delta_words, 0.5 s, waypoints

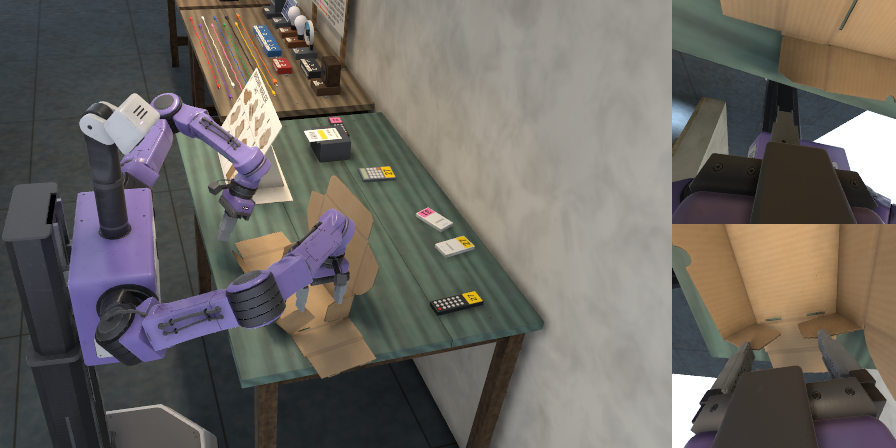R 38 1134 1238, -11 99 -6, 88 13 47, 92. L -220 1112 1446, -34 90 -28, 50 -8 -86, 0. Base. Camera 1229, 4 59 81, 100 -7 0

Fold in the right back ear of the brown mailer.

R right 8 down 19 away 4 tipaway 4 tipright 6 close 18 L right 2 down 1 tipaway 0 B500500501
